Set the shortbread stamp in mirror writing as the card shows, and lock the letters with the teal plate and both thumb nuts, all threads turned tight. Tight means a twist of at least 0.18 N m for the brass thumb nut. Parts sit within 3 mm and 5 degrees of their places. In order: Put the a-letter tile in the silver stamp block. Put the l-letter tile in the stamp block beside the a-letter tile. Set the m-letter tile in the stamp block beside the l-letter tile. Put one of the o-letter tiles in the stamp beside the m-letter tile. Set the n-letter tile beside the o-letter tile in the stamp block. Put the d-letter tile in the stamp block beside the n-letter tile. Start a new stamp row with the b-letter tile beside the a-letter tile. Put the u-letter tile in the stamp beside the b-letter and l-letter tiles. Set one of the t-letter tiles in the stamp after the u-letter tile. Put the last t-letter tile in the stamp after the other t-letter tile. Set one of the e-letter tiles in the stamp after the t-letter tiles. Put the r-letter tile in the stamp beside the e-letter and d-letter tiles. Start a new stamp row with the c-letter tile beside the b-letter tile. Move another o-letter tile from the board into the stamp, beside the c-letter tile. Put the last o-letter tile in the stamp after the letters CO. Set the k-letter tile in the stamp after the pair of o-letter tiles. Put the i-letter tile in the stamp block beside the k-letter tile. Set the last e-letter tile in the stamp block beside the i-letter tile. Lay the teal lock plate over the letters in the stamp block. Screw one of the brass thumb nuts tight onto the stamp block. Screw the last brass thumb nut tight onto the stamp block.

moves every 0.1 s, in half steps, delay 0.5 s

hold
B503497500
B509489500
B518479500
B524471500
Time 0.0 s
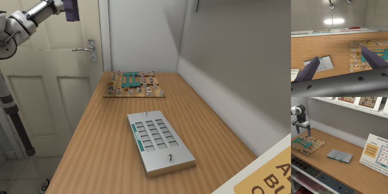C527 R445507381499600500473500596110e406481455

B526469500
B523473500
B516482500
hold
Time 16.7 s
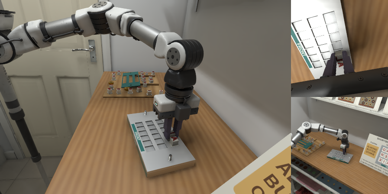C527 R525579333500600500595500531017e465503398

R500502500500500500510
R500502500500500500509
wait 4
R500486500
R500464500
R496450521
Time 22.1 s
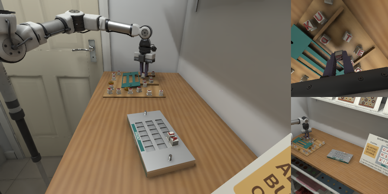C527 R503574457500600500590500457017e413507461

R522500362500584500500
R523498365500584500500
R521500363500584500500
R521500363500584500500
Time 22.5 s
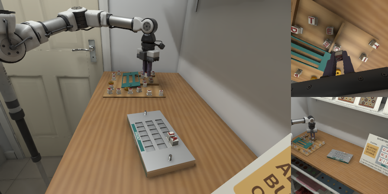C527 R508568432500600501568500427017e421504457

R522500362500584500500
R523500365500586500500
R523502365500586500500
R523504365500584500500
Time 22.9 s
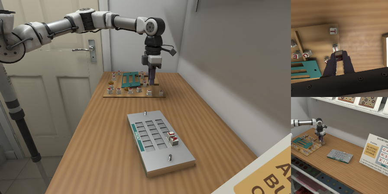C527 R512568405500600500515500401017e434506449

R523508365500582500500
R520512376500576500500
R516514392499564499500
R512514420499546499500
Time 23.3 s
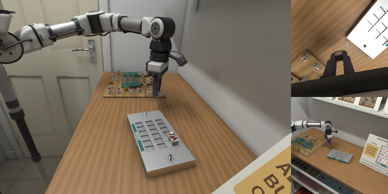C527 R517568377500600501457500410017e449508436

R508516447499528499500
R505510474500512500500
R503504491500504500500
hold
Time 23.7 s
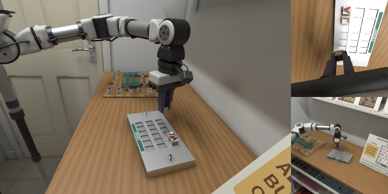C527 R522569350499600501415500448017e461511417

hold
R497516500
R497530500
R497534500
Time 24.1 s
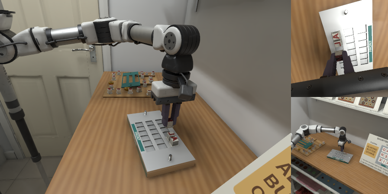C527 R524572338500600500405500469017e465514407

R500526500
R500516500
R500510500
R500510500
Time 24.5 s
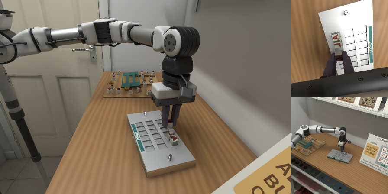C527 R523574338500600500405500469017e466514407

R500512500
hold
hold
hold
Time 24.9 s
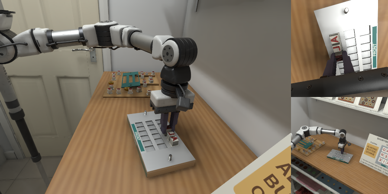C527 R523579338500600500405500469017e466517407

R500502500500500500510
R500502500500500500509
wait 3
R500500500
R500488500
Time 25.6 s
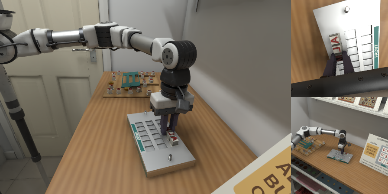C527 R523580338500600500405500469017e466518408

R500464500
R488448519500494500500
R465452552500486500500
R446468584500468500500
R435482601500450500500
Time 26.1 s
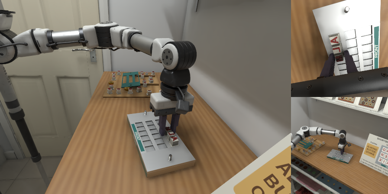C527 R523580338500600500405500469026e466518408

R428492606499434501500e436486607
R429498608499426501500
R429500608500422500500
R429500608500422500500
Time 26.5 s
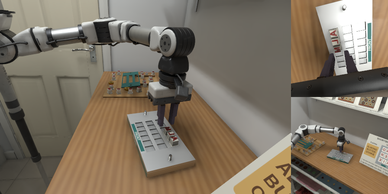C527 R520572342500600501406500465026e463513412

R426502609499422501500
R427504610499422501500
R429506608500422503500
R430510607500422503500
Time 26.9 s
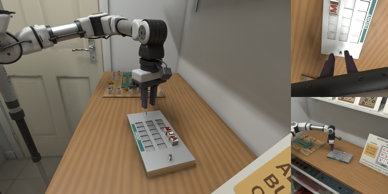C527 R507570363500600500428500430026e450509434

R433514601500424500500
R441518590500428500500
R453518571500442500500
R468520549500460500500
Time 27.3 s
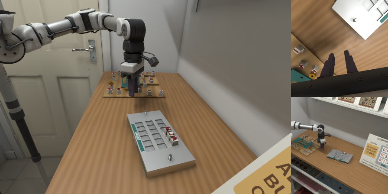C527 R492570384501600500475500403026e431505451

R481514529501478501500e469506512
R492508512
R500502503500498500500
hold
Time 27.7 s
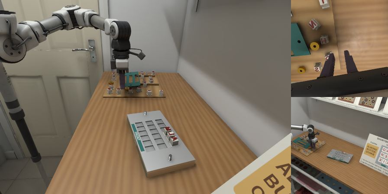C527 R478572404501600500528500404026e408503462

hold
R500514500500498500500
R499526499500494500500
R499532499
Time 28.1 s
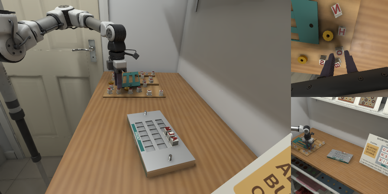C527 R473575411500600500546500411026e401503464

R501528499
R500520500
R500510500500500500474
R500504500
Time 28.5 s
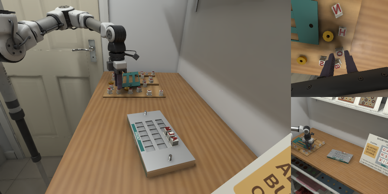C527 R473577411501600500547500412026e401504464

hold
hold
R500496500
R500478500
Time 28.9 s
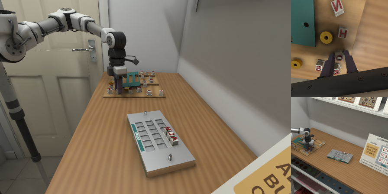C527 R473582411500600500548500412026e402506465

R501454496
R515438475500494500500
R534436452500484500500
R554452425499468501500
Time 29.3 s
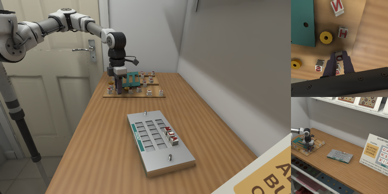C527 R473582411500600500548500412017e402506465

R566472406499454501500e605502458
R570488396500446500500e616516450
R572496394500442500500e611506437
R570498396499438499500e601488425
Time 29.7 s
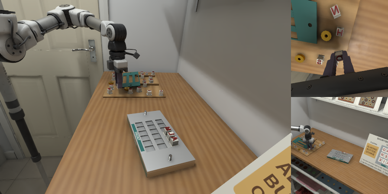C527 R475573408501600500551500414017e402502463

R570498396499438499500e592488419
R572500397500438497500e588492412
R572502397500438497500
R572506397499438499500
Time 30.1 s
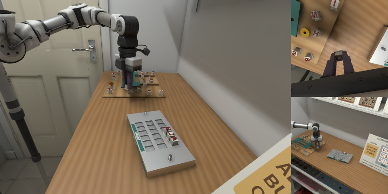C527 R489568390499600500576501434017e422501455

R570508399499438499500
R564514409499440499500
R553516423499446499500
R539516446499460499500
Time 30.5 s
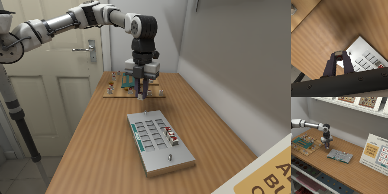C527 R503568369499600500596501473017e442499439

R527516465501474499500
R514510483501488499500
R505504494
hold
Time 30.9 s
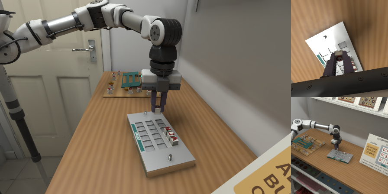C527 R517570349499600500599501515017e457500419

hold
hold
R500514500500498500500
R500528500
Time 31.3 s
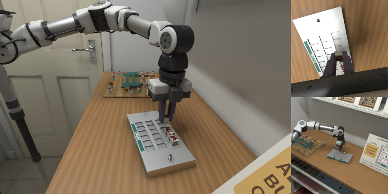C527 R522572343500600501595500531017e462502409

R500534500
R500526500
R500518500
R500512500
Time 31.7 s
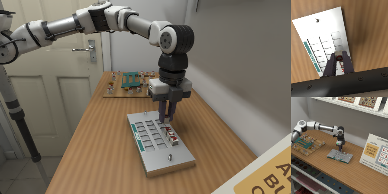C527 R522572343500600501595500530017e462502409

R500510500
R500510500
hold
hold
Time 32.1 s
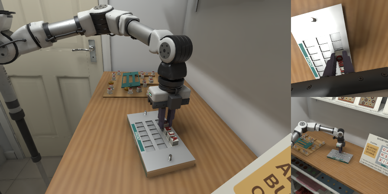C527 R522578343500600501595500531017e462504410

hold
R500502500499500501510
R500502500499500501509
hold
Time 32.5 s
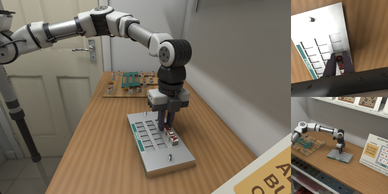C527 R522580343500600501595500531017e463505410

hold
R500486500
R500462500
R492448523501498499500
R481454564501496499500
R469470603500490500500
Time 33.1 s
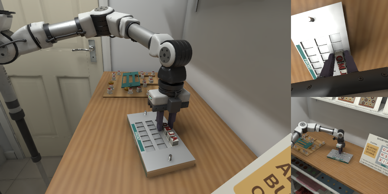C527 R522580343499600500595501531027e463506410

R464484623499486501500
R460494627499484501500e435488598
R460498627500482500500
R462500629500482500500
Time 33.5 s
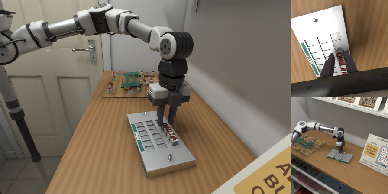C527 R521574344500600500595500531026e461502411

R462502629501482501500
R462504629501482501500
R463508627500480500500
R464512620500480500500
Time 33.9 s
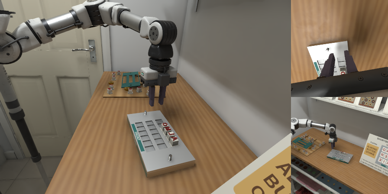C527 R514570367500600500592500540026e450497429

R467516609501482501500
R474520586501486501500
R482520560500490500500
R488516536500494500500
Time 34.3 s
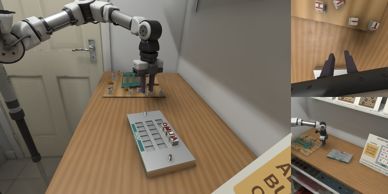C527 R506570393500600500586500551026e434495445

hold
R500502503
hold
hold
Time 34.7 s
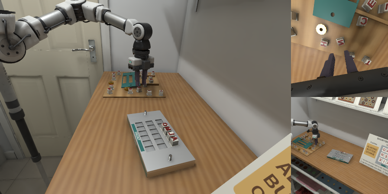C527 R499573415500600500579500561026e420495454

R500514500500496500500
R501526501500494500500e506520505
R500534500e504522507
R500530500
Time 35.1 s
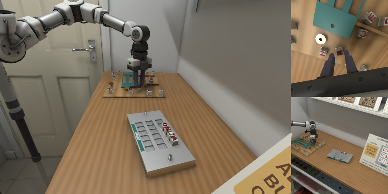C527 R498575419500600500577500563026e417496455

R500520500
R500510500500500500474
hold
hold
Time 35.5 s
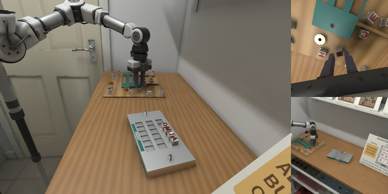C527 R498578419500600500576500565026e418497456

hold
hold
hold
R500496500
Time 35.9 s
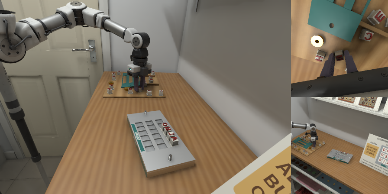C527 R498582419500600500576500565026e419500456

R500476500
R503452494
R510436469500502500500
R518436437500506500500e530490479
R528454406500512500500e556512473
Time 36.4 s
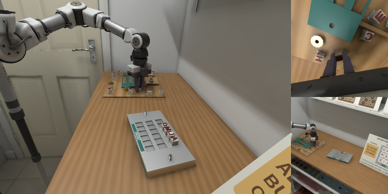C527 R498582419500600500576500565017e419500456

R535474387500516500500e572516461
R537490376499518501500
R537496373500520500500
R537500376500522500500
